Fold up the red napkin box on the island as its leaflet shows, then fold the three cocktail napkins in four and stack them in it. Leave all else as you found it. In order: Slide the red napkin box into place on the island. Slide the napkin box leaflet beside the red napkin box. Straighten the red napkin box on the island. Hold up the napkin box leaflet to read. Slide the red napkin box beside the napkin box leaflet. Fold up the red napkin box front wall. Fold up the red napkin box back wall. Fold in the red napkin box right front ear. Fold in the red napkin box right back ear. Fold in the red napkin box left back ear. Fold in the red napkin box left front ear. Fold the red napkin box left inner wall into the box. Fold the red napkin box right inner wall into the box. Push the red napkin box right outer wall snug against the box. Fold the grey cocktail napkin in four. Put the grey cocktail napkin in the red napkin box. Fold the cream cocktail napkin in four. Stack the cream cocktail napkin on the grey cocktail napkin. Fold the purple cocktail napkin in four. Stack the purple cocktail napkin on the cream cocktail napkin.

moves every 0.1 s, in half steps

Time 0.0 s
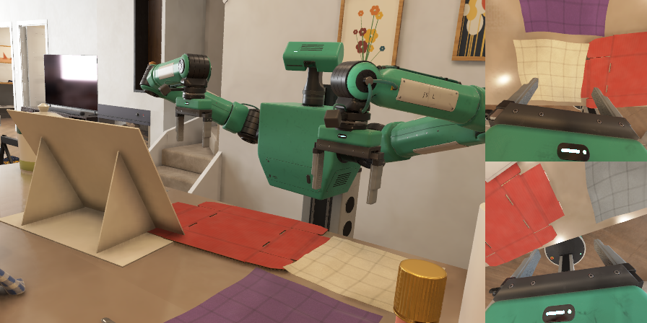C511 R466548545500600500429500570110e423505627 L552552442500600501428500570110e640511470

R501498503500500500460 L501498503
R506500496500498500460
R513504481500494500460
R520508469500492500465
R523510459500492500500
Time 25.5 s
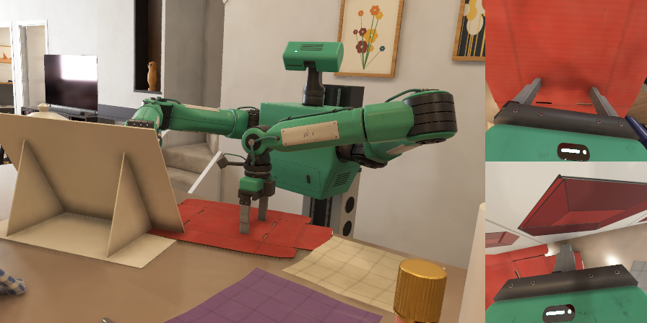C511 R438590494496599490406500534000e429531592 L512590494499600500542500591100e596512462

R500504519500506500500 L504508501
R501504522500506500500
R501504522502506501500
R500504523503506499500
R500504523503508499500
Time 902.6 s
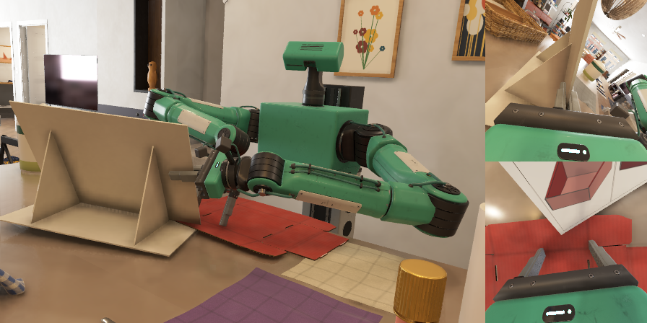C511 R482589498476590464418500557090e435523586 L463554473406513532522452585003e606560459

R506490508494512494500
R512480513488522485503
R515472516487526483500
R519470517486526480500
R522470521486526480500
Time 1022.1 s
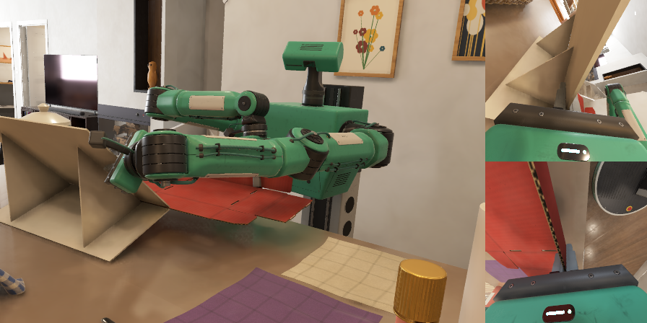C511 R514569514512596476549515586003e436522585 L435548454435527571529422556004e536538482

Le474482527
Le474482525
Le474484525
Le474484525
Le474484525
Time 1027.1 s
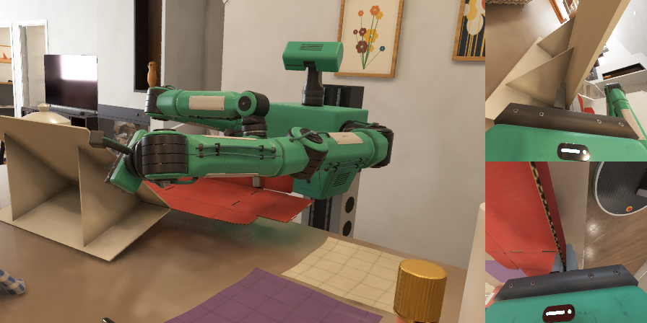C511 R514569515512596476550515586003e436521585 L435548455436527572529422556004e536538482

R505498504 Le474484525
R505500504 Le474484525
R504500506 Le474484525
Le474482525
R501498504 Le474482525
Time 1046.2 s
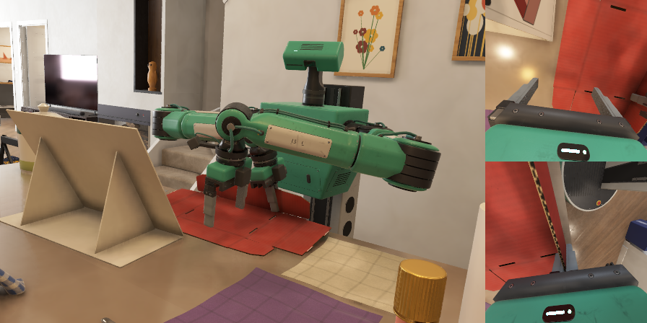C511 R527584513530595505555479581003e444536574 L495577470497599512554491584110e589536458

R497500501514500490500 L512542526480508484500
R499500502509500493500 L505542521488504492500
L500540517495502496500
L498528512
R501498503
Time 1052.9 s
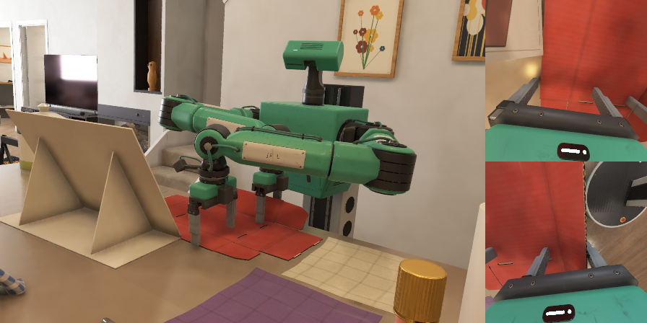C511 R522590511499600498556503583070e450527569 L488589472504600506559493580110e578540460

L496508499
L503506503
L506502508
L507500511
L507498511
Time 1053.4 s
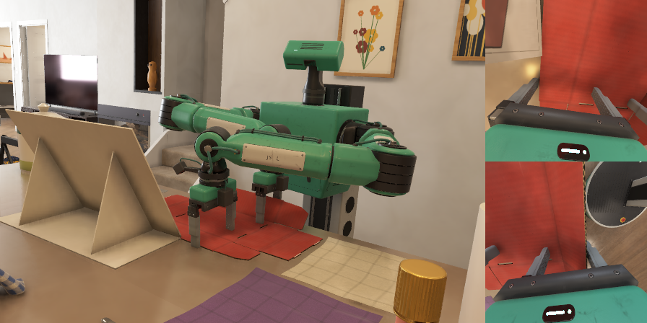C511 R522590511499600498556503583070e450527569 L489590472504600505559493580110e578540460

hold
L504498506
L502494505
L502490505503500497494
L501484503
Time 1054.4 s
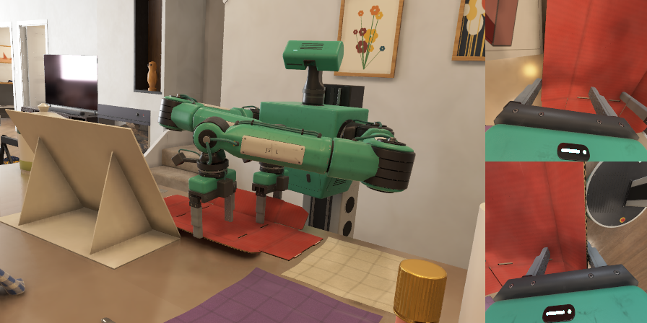C511 R522590511499600498556502583069e450527569 L489584472506599509559489580096e577538460

L505476510506500494500e492486504
L508478513508500494492
L508478513509502493500
L506480508506500494500
L502488505
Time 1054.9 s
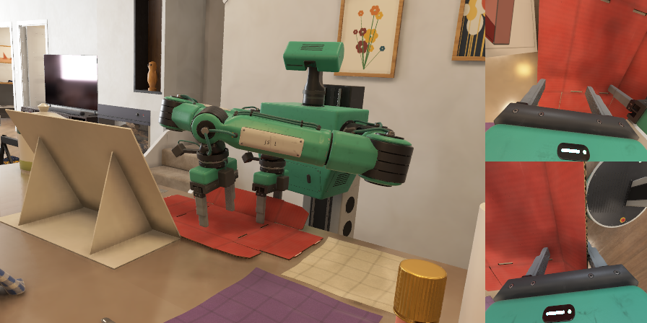C511 R522590511499600498556503583070e450528569 L490578474511598515559482579082e576535461

hold
hold
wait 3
L498500499
hold
hold
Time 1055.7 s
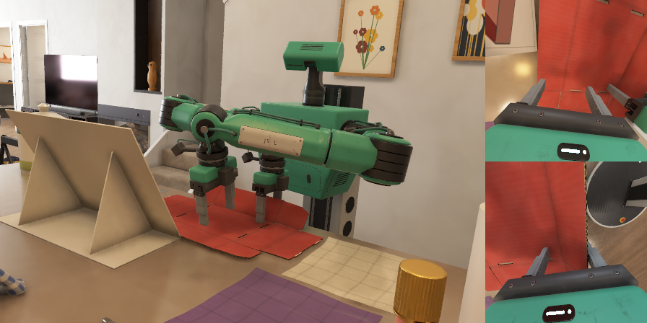C511 R522590511499600498556502583069e450528569 L490578474511598515558481579082e576535461

L499500502
hold
L497510497497500503518
L493526491490502509500
L491538488485502512516
L493542491488500510500
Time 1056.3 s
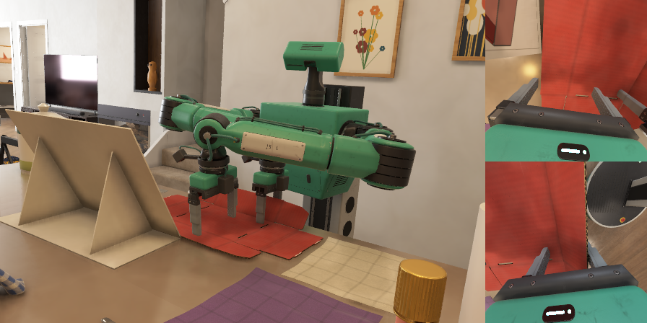C511 R522590511499600498556502583070e450528569 L489584472505600507560491580110e577537460

L494538494492500506500
L497530497
L499522502
L501514503
L502506505
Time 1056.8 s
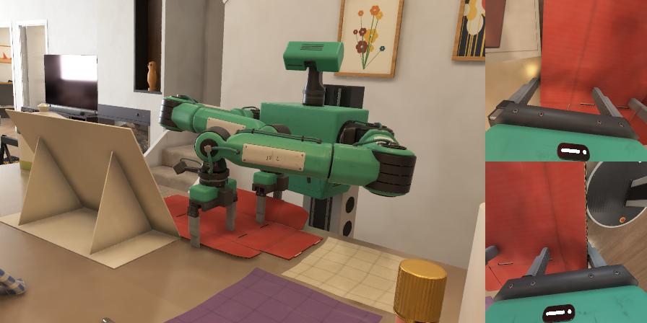C511 R522590511499600498556502583069e450528569 L489590472504600505560494580110e578540460

L504500508
L506500508
L502500505
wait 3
L501500504
L502500505
hold
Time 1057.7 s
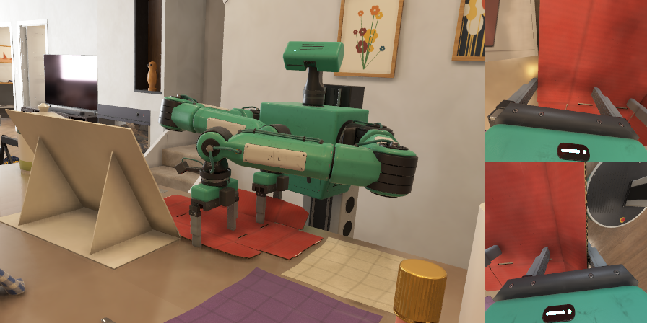C511 R522590511499600498556502583069e450528569 L489590473504600505560494580110e579541460

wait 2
L502498505
L502496505
L502494505
L504494506
L504492506
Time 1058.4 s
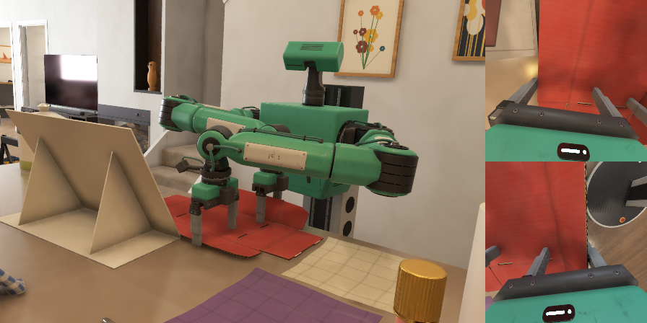C511 R522590511499600498556502583069e450528569 L489589473503600504560494580110e579540460

L504490506
L504490506
L504488508
L504486508
L504486508
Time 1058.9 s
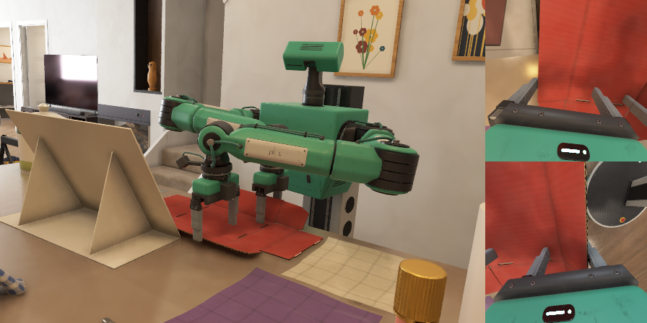C511 R522590511499600498556502583069e450528569 L490587473503600505560494580110e579539460

L504486506
L504484508
L504486506
L502492505
hold
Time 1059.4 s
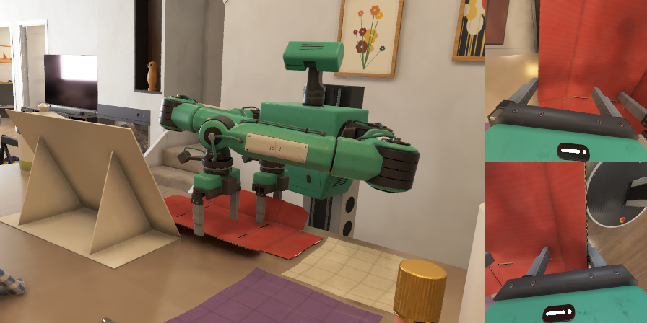C511 R522590511499600498556502583069e450528569 L490584474504600505560494580110e579538460

hold
L501490504503498499494
L502482507506498496484
L505478510506500494500
L509484516509502493483
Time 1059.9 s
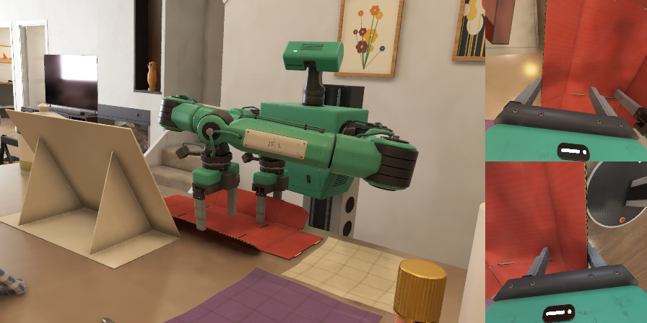C511 R522590511499600498556502583069e450528569 L490580474505600507559491580088e579537460

L511484517509500493500
L512492519512500491484
L511492517512500491500
L511494517510502491487
L511492517509502493500
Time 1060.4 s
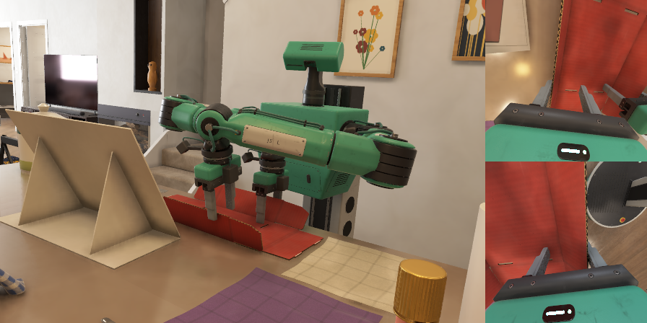C511 R522590511499600498556502583069e450528569 L493577478511598515559481579055e578536460

L513490517509500493491e497492501
L513492517512500491500e497490501
L511494517512500491493e493492502
L510500514512500491500e493494502
L510502514512500491493e495490502
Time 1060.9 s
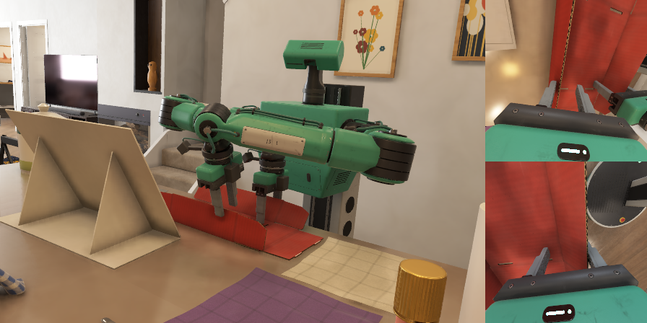C511 R522590511499600498556502583069e450527569 L495576481518595524557470577034e577534461

L510506514512500490500e495494502
L508508513512500491500e490494503
L506506508508500494500
L502504505
hold
hold
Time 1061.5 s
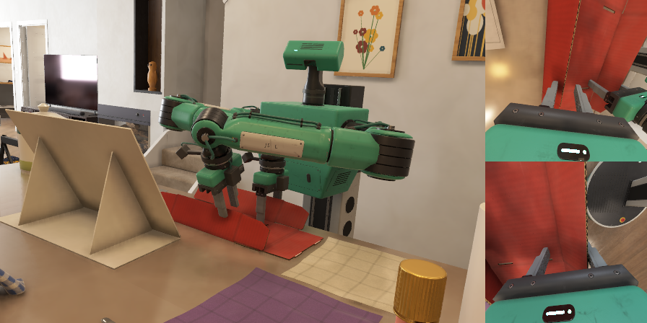C511 R522590511499600498556502583069e450527569 L496577483522593530555463574034e577532461

L506508508503500497497
L510512512506500494497
L510514512507500492500
L509512512507500492500
L507512511506500494500
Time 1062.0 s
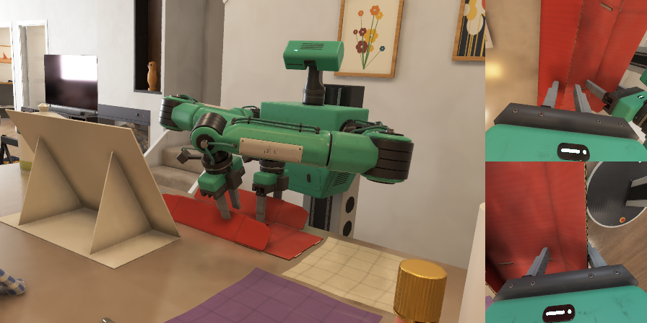C511 R522590511499600498556502583069e450527569 L498579485526590535554457573031e576534461

L506512508506500496500
L504510506
L504510506503502497500
L504510506
L502508505503500497500
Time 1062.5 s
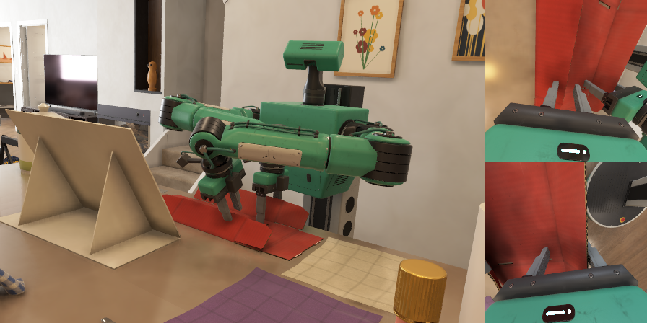C511 R522590511499600498556502583069e450527569 L499580486528589537553454571031e576536461

hold
hold
hold
L501506503500500500505
L499498497495500502500
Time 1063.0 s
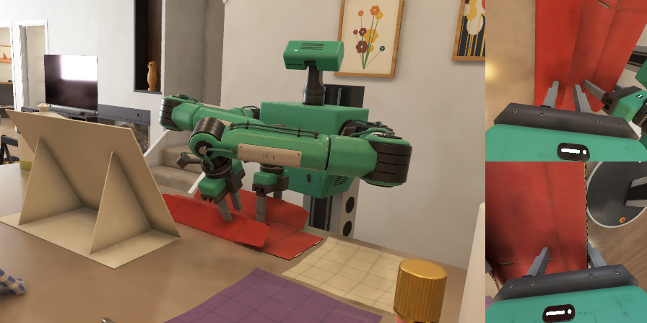C511 R522590511499600498556502583069e450527569 L499580486528588538553453571035e576536461

L494488492490500505511
L491482488486502510500
L491482490483502513513
L492484493483500513500
L493488491481500512514
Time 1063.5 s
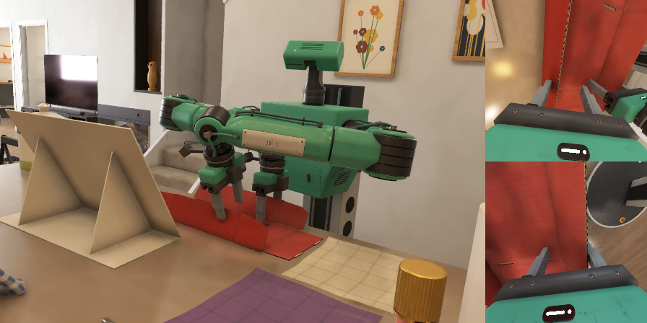C511 R522590511499600498556502583069e450527569 L497576484520595525557468576060e578532461

L493492489480500514500
L491498490482500515516e513486498
L490502488485500514500
L488506487485500512513
L486508485486500510500
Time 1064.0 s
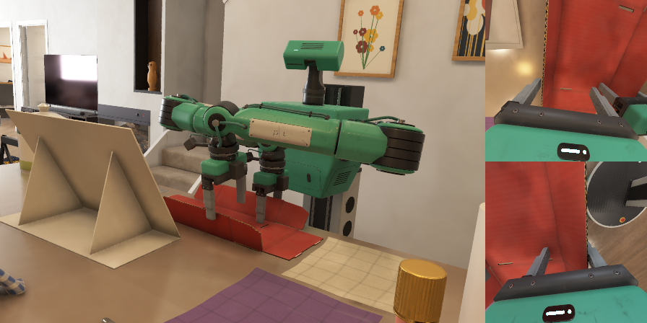C511 R522590511499600498556502583069e450527569 L495576480508599510559488579104e581529460

L487508483488500509506
L488508485488500509500
L491508488488500509500
L494506494
L497502497
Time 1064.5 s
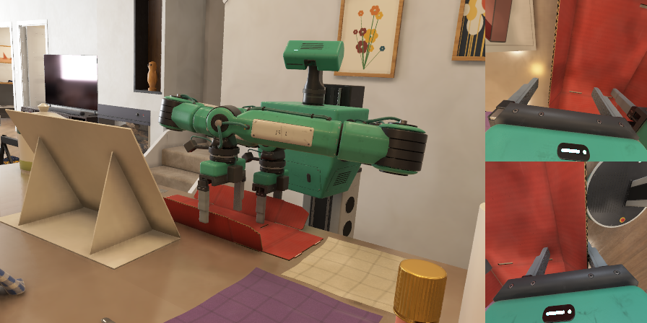C511 R522590511499600498556502583070e450527569 L492578477501600500560500580110e582529460

hold
hold
R499510504 L499490502
R500500506505500498500 L501480503500500500493
R502488507503500499500 L503472503
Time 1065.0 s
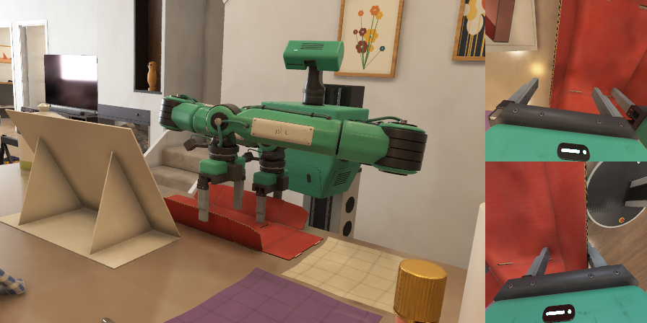C511 R522590511499600499556502583070e450527569 L492577476501600500560499580107e582529460

R503478510500500500497 L506468506500500500481
R502474511 L510466512
R497476514500502500500 L514468514499500502485
R488478517497502501500 L520476516e513486500
R477478522497502501500 L525488520500500500485e515490499
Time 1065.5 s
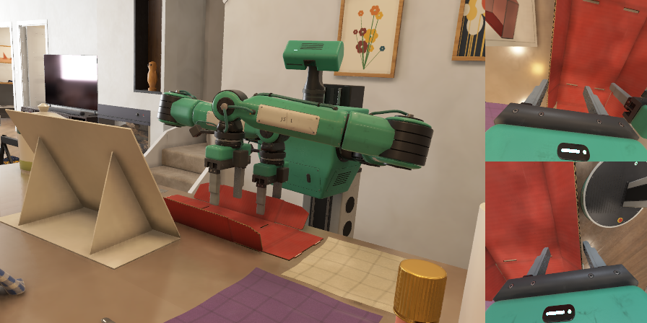C511 R521584514499600498556503583067e449524571 L495569478500600500560500580073e585525460

R472482526 L522506521
R469486527499502502500 L517522517500500500493
R467492528 L514536514
R464492530497502501500 L511538510
R463494531497502501500 L506538508
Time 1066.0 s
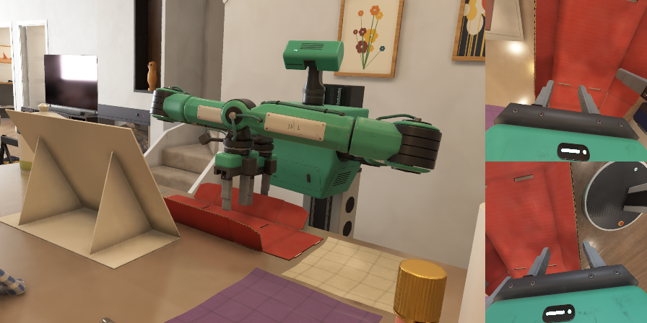C511 R513581520498600496558504582067e441522579 L500575482500600500560500580050e589528459

R464494530 L504536508
R467496527499502502500 L502536505
R470498525499502502500 L503536503
R473498522499502502500 L501534503
R479498518 L501530504e498508499
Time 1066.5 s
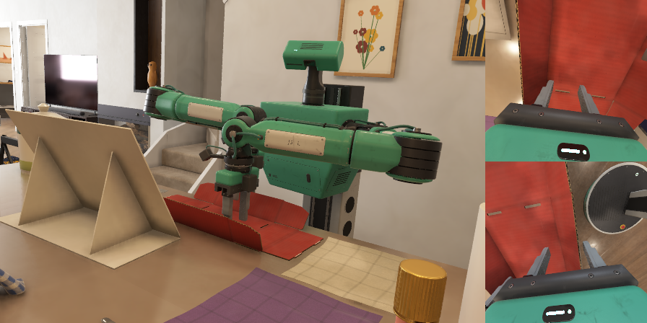C511 R504580527496600495559506581067e434521587 L500585482500600500560500580050e590533458

R488498510 L501526504
R497500508 L501520503
L501512503
hold
hold
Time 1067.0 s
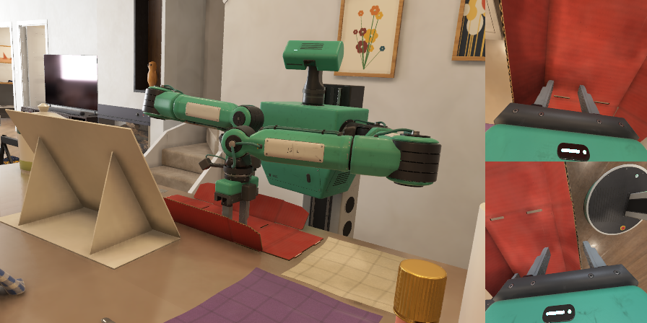C511 R503580528496600495559506581067e433521589 L500590483500600500560500580050e590534458

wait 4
L501498504
hold
hold
hold
L501502503
L501508503
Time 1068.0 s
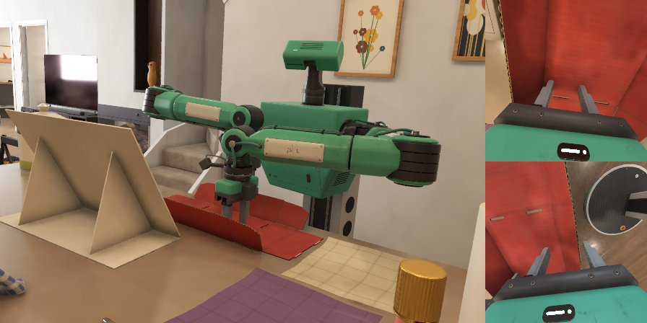C511 R503580528496600495559506581067e433521589 L500590483500600500560500580050e590534458

L501514503
L499520502
L499524502
hold
hold
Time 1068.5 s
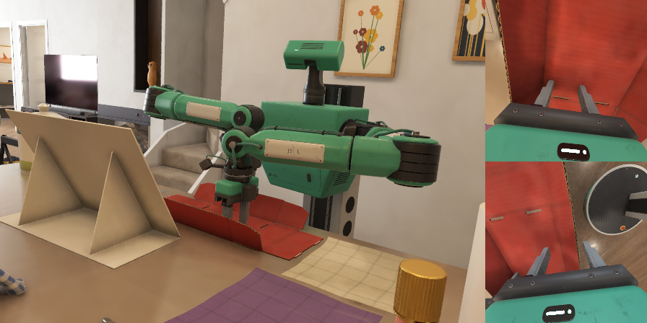C511 R503580528496600495559506581067e433521589 L500590483500600500560500580050e589535458

R490496486495500502497 L499526502
R482494474489500507493 L499528502
R478488471488500509500 L499530502
R478484471488500509493
R478482473487500508500
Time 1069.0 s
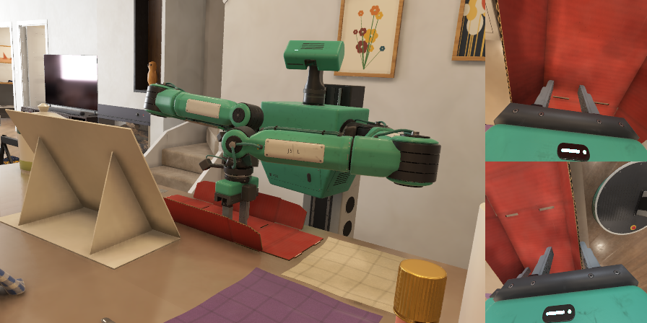C511 R499578523491599488558515580054e434519589 L500590483500600500560500580050e589535458

R478480473487500508492
R482486479488500509500
R486494485488500509493
R490500488488500509500
R488502487488500509493
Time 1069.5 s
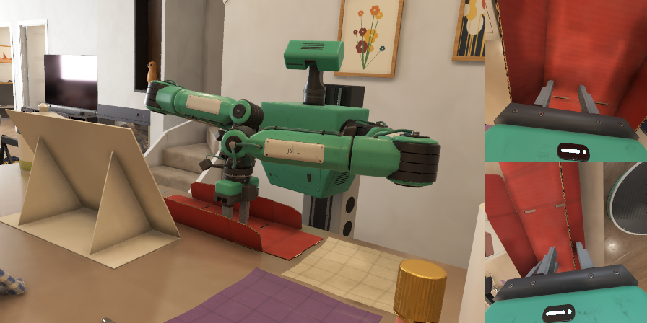C511 R495576518484596477557528577041e434517590 L500590483500600500560500580050e589535458

R490506488488500509500
R490508488488500509500
R491510490488500509500
R491512490491500507500
R491514490492500506500 L499532502
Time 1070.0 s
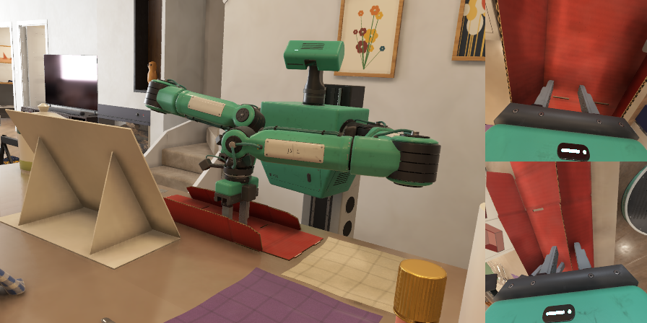C511 R493577515477592468554540574034e434517590 L500590483500600500560500580050e589535458

R491514490492500506500
R492512493494500504500
R494512494497500503500
R495512496497500503497
R495512496497500503497
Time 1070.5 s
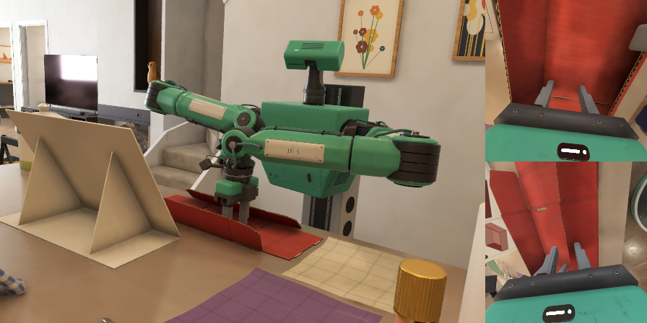C511 R492579513473589463553545572032e434517589 L500590483500600500560500580050e589535458

hold
hold
R495508496
hold
hold
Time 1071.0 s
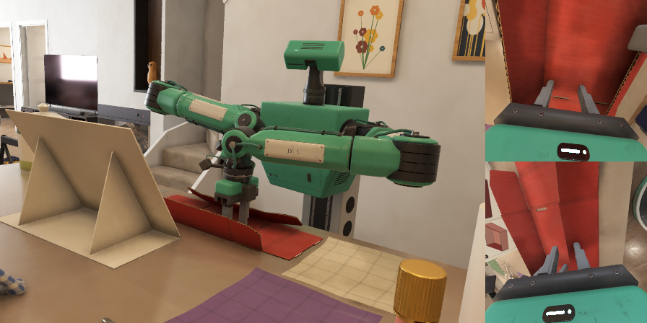C511 R492579513473589462552546571032e434517589 L500590483500600500560500580050e589535458

hold
hold
hold
hold
R502496505506500496504
